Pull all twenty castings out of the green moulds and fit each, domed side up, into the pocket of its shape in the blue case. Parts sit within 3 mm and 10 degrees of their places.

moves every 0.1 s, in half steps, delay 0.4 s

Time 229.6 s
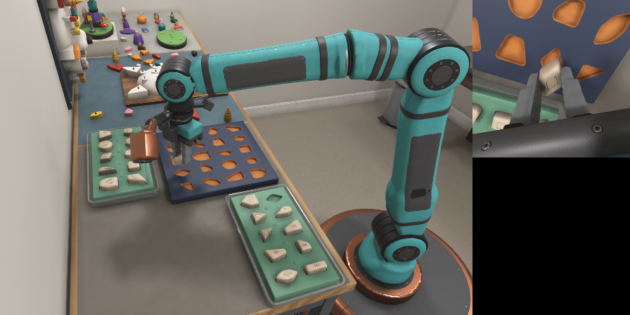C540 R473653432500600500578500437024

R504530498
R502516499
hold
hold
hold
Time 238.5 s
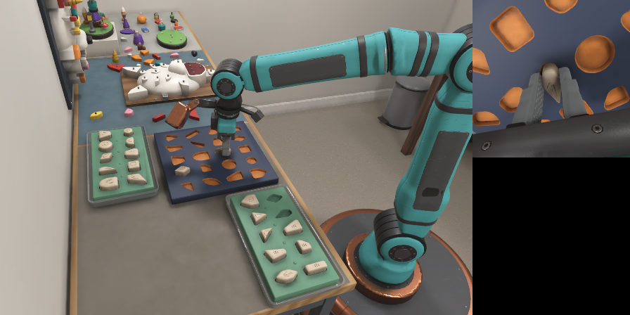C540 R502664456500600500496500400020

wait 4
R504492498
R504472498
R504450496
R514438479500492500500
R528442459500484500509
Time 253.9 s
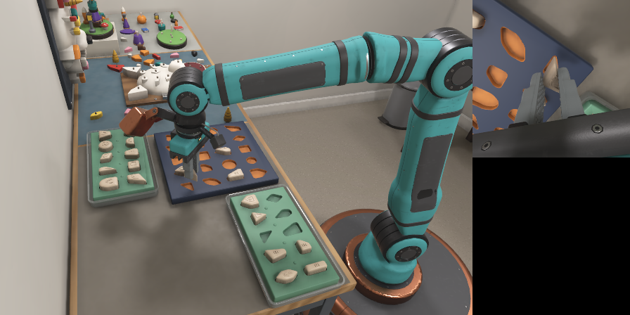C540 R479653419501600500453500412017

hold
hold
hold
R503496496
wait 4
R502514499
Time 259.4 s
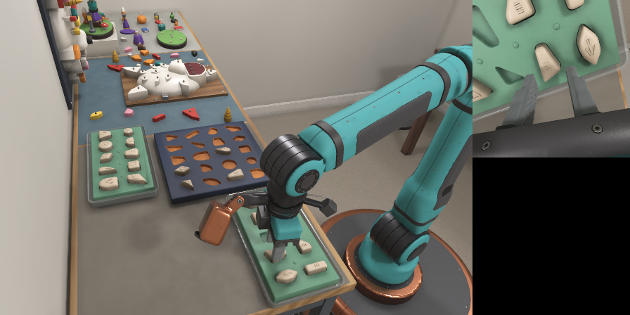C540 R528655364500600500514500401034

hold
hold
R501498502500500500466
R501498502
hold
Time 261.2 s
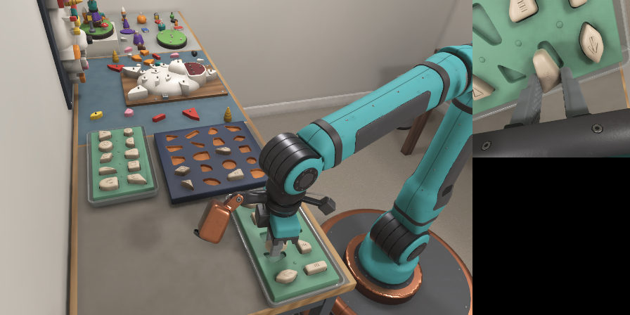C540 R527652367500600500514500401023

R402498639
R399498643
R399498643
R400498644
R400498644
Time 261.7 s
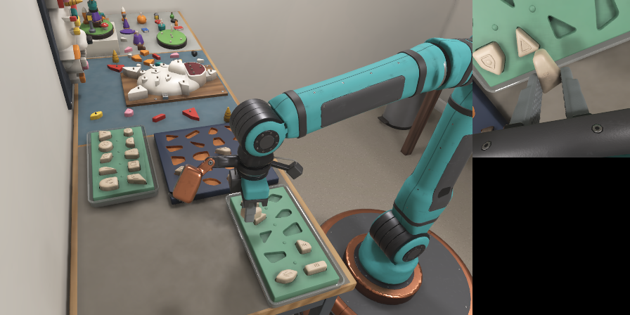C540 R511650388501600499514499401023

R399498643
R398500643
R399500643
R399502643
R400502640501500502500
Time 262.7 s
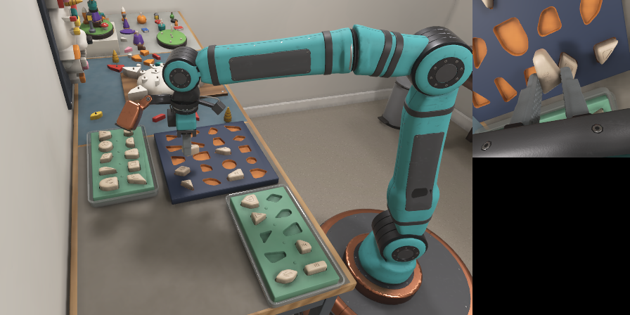C540 R472650444500600499514499401023

R486506521
hold
hold
R502498499
hold
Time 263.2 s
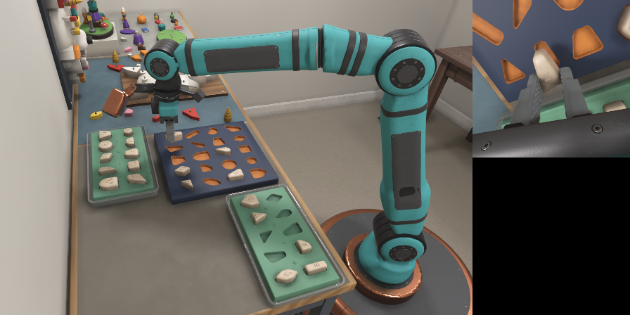C540 R462653458500600500514500401023

hold
hold
R503496496
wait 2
R504514496
R504532496
R503546496
R502546499
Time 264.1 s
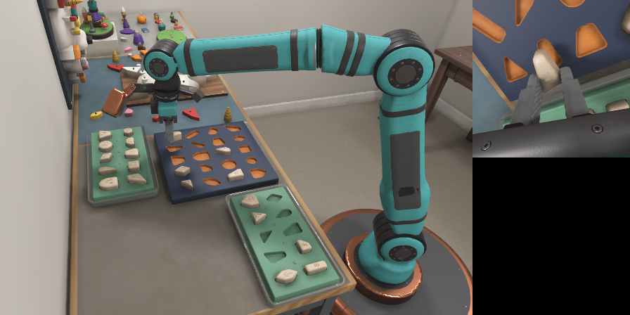C540 R461654458500600500514500401023

R502538499
R504528498
R504516498
hold
hold
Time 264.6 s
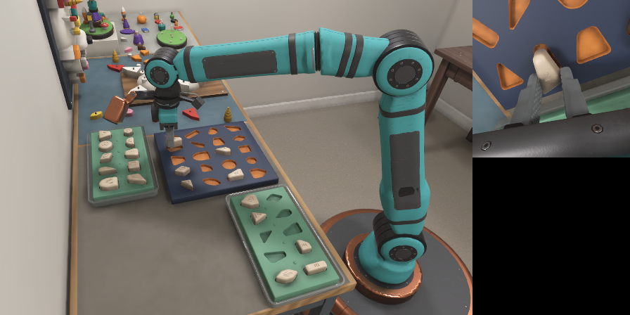C540 R462660458500600500514500401023

hold
R502498499500500500510
R502498499500500500509
hold
hold
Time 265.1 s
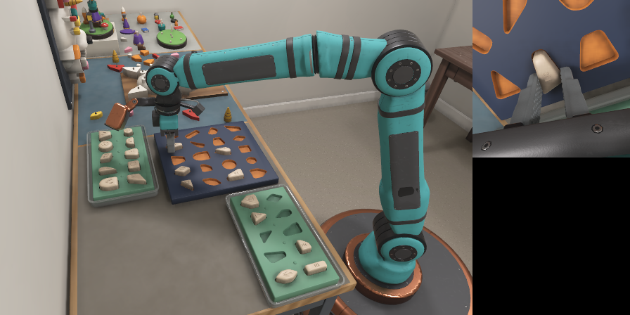C540 R462664458500600500514500401023

R502492499
R502472499
R504450496
R517438480500498500500
R532440457
R553454426500496500500
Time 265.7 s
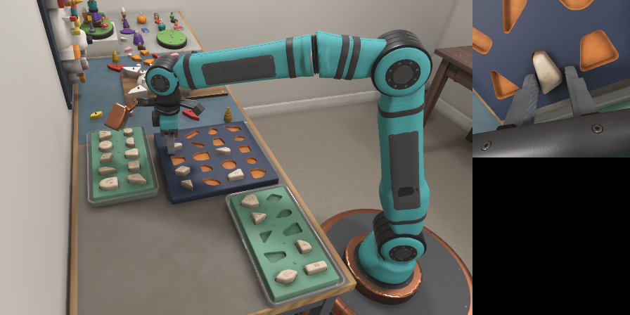C540 R462663458500600500514500401032

R572470399500494500500
R588482377500494500500
R598492365500492500500
R601496359500494500500
R601498359500492500500
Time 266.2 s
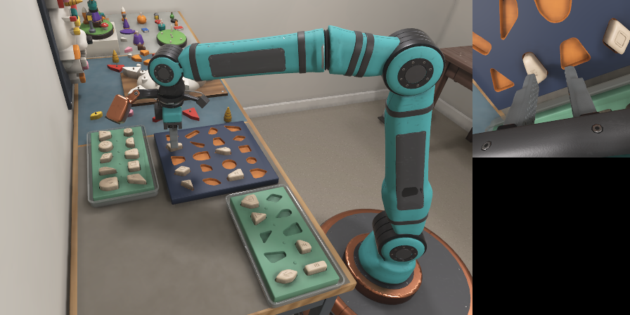C540 R468653449500600500516500401032

R603498358
R603498358498494501500
R602498357498494501500
R602498357497492499500
R601496357499492498500
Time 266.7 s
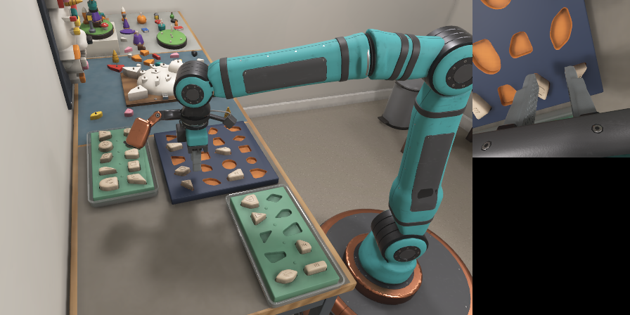C540 R486653422500600501521501402032

R601498357499492498500
R601498359
R602498357498494501500
R603498358497494499500
R601498359497492499500
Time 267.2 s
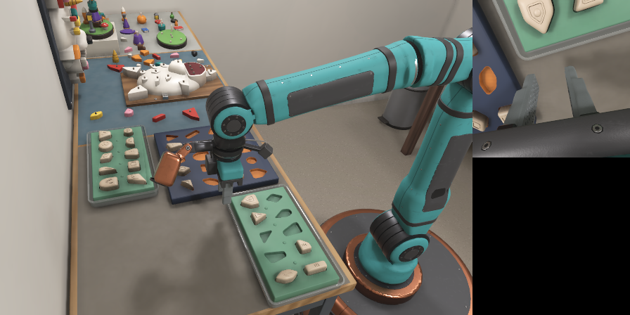C540 R505653394500600501526501403032

R596502366
R586504378497494499500
R571508401
R554508426497496499500
R533506454
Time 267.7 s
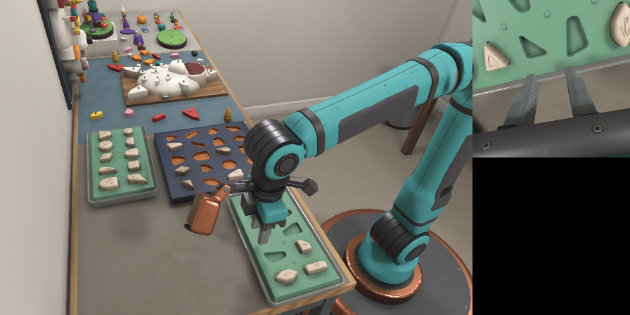C540 R525653367500600501530501405032

hold
R505500493500500500500
hold
R503498501
hold
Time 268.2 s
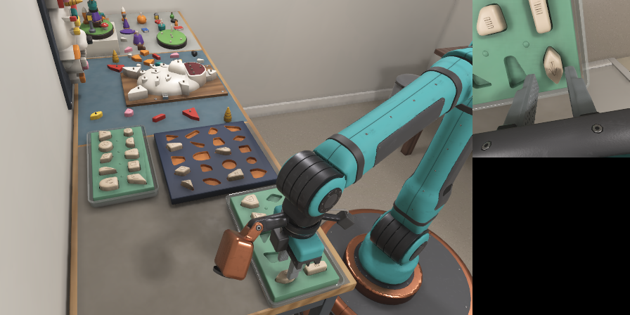C540 R535654352500600500532500405032

R503506501
R502522504
R502536504
R501540502
R501532502
hold
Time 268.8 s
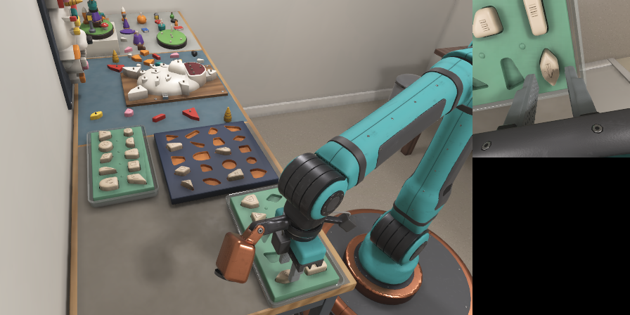C540 R535655352500600500532500405032

hold
hold
R501498502500500500468
hold
hold
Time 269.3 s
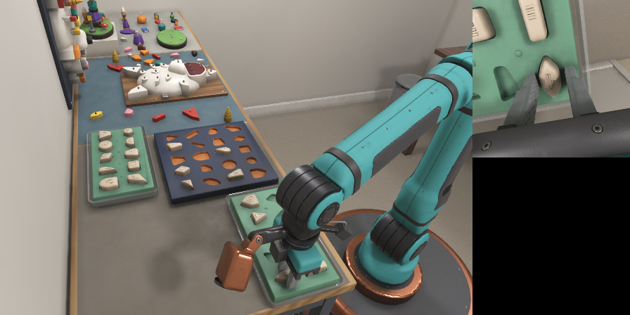C540 R535662352500600500532500405032

hold
hold
hold
hold
hold
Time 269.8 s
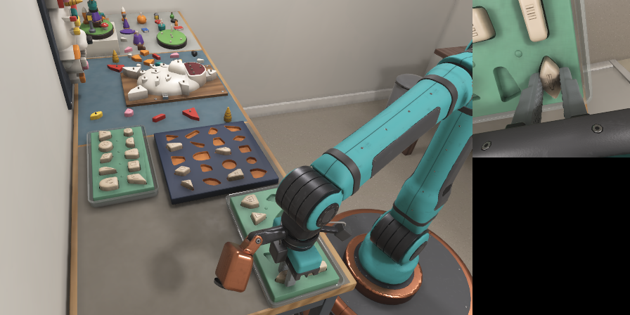C540 R535662352500600500532500405021

R502498504
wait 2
R502490504
R501478502
R501458502
R498442505
R490440521500504500500
R477448543500510500500
R458462573500518500500
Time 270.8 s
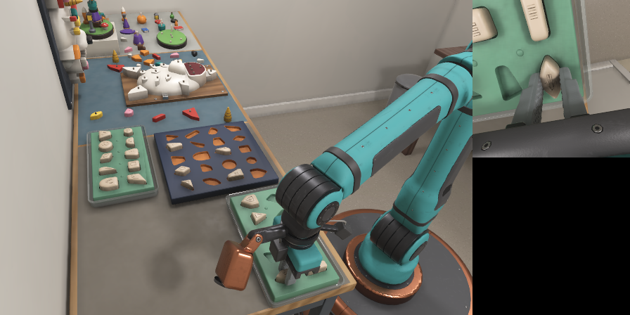C540 R535659353500600500532500405021

R441476601500524500500
R430486623500526500500
R423492635500528500500
R421496641501528502500
R417498643503528501500
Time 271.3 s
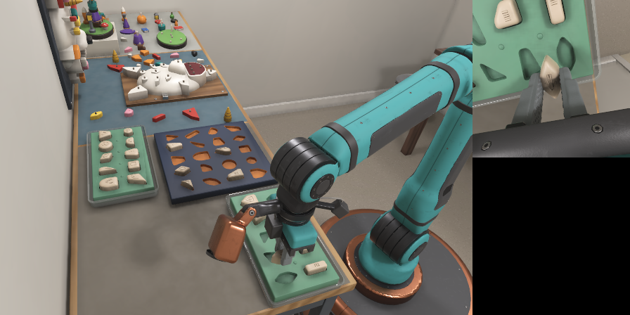C540 R530650361500600500525500403021

R418500644503528501500
R418500644503528501500
R418500644503528501500
R419502642501528502500
R423506635501526502500
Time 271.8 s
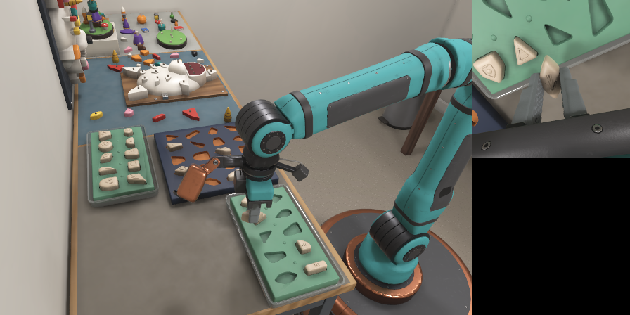C540 R514650388500600499506499400021

R430512623501526502500
R443516600503520501500
R458520577503516501500
R474516547
hold
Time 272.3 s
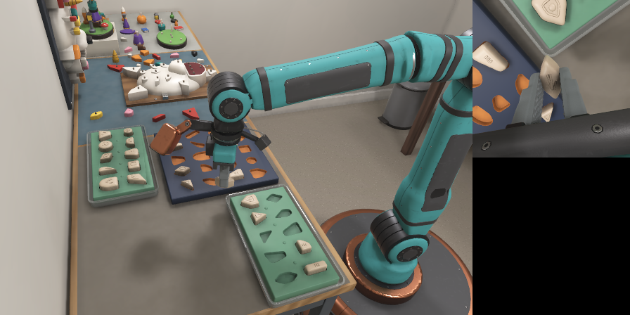C540 R499650414500600499488499401021

R497502508500502500500
hold
hold
hold
hold
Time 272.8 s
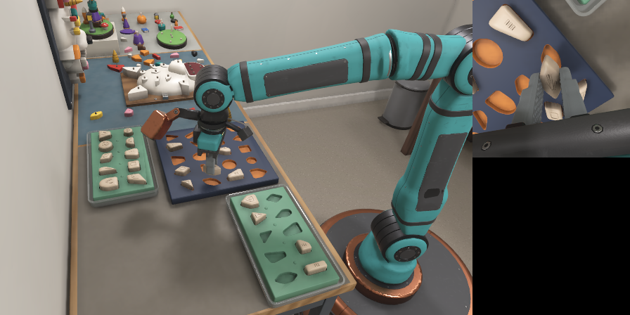C540 R493653425500600500481500402021

hold
R503498496
hold
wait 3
R502514499
R502532499
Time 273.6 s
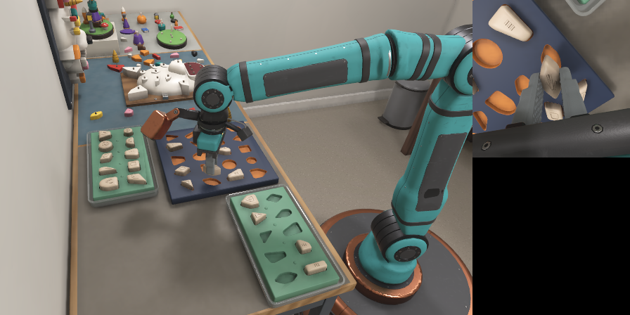C540 R493654424500600500481500402021

R502546499
R502546499
R503538501
R504528500
R503516501
hold
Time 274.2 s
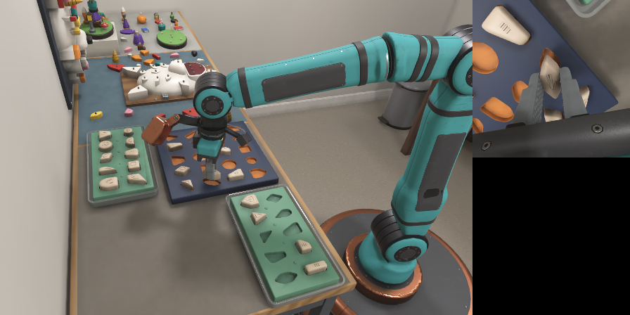C540 R493659424500600500481500402021

R502502499
hold
hold
hold
R502498499500500500510
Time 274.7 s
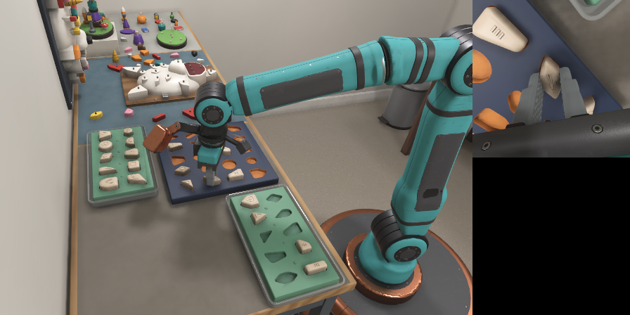C540 R493664424500600500481500402021

R502498499500500500509
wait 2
R502484499
R502460499
R511442490500498500500
R527438473500494500500
R549448446500486500496
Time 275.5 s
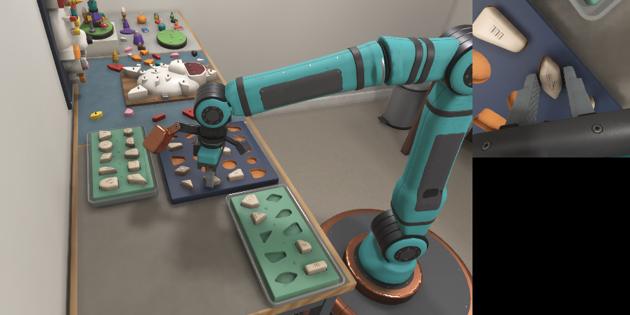C540 R493664424500600500481500402030

R573464418500480500500
R594478397500476500500
R606488382500474500500
R613494373500472500500
R616498370500472500500
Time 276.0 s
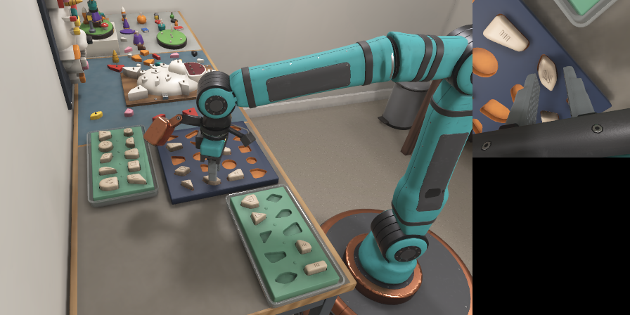C540 R497654420500600500484500401026

R618498369500472500500
R618498371498472501500
R618498369497472499500
R618500369497472499500
R613502373497472499500
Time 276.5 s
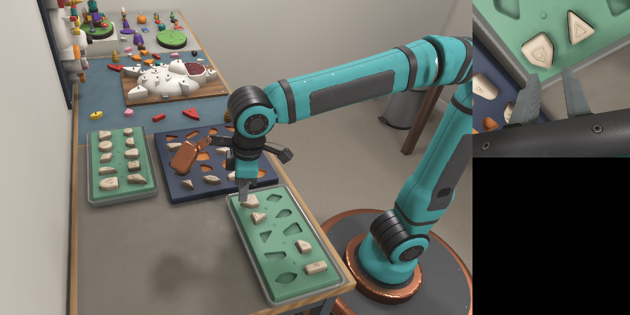C540 R517653396500600501502501400026

R606504382499474498500
R593506399499478498500
R574508420499482498500
R549510446497488499500
R528506470
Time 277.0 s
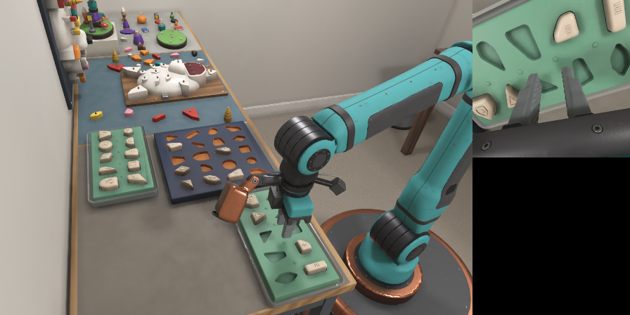C540 R539653371499600501521501402026

R512502487
hold
hold
hold
hold
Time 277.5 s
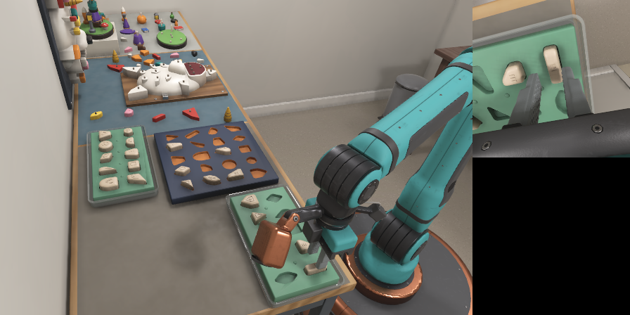C540 R551655358500600500531500405026

hold
R501498502
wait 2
R502516504
R502530504
R502542504
R502538504
R502526504
hold
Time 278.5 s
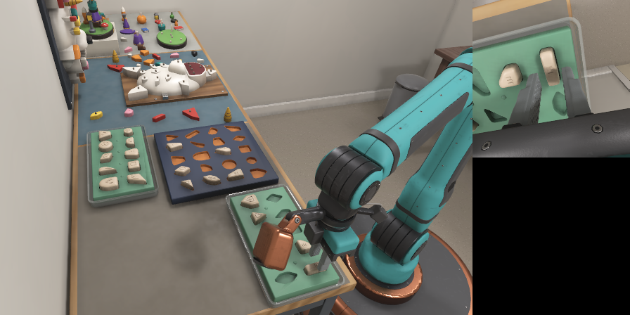C540 R551656358500600500531500405026

hold
R503500501500500500475
hold
hold
hold
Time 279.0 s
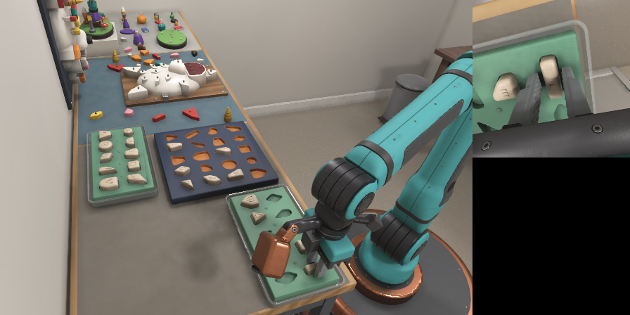C540 R551662358500600500531500405026

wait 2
R501490502
R501478502
R500458500
R499442503
R489438519500496500500
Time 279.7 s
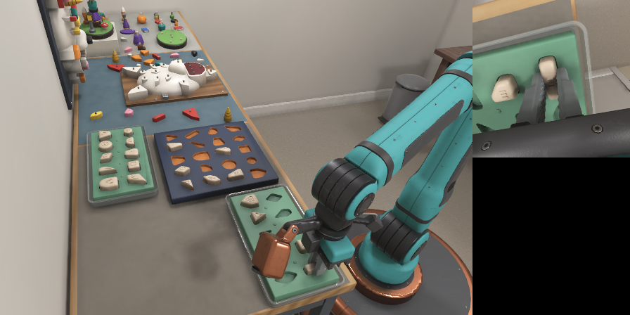C540 R551662358500600500531500405014

R474446542500492500500
R454462577500488500500
R434476605500486500500
R421486627500484500500
R414492640501482502500
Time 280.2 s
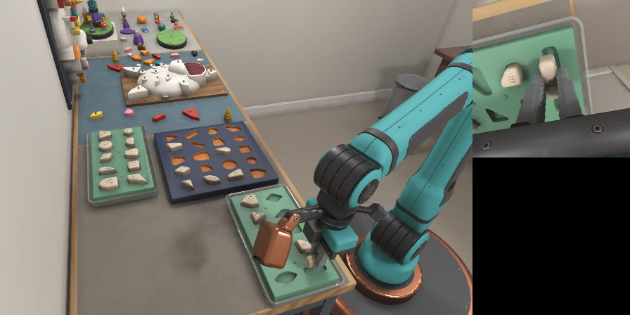C540 R550653360500600500533500406014

R410496646501482502500
R408498647503482501500
R408500647503482501500
R407500648503482501500
R408498650503482501500
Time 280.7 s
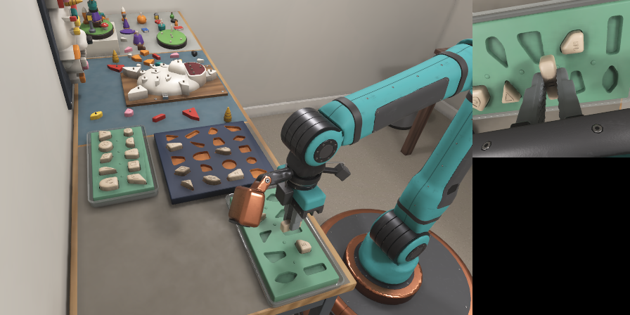C540 R535650383500600499543499410014

R408498650503482501500
R408498650503484501500
R409498649501484502500
R409498649501482502500
R408500647501482502500
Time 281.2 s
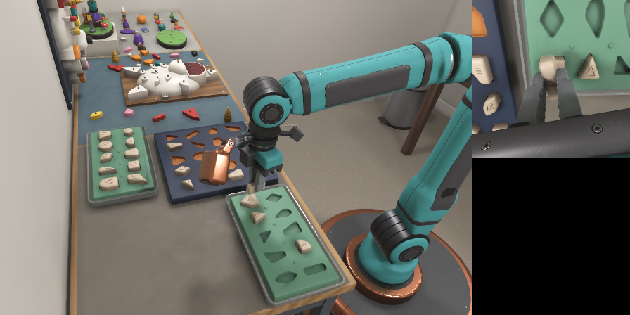C540 R517650411501600499553499415014

R407500648503482501500
R407500648503482501500
R407500648503482501500
R410502646503482501500
R415506637503484501500
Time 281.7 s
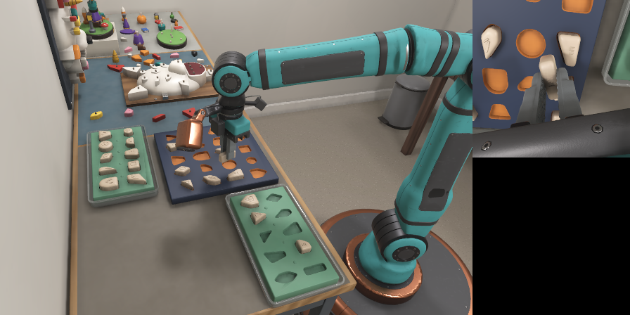C540 R499650440500600499563499422014

R423512626502484499500
R437516601502486499500
R453520575
R473516545501494502500
hold
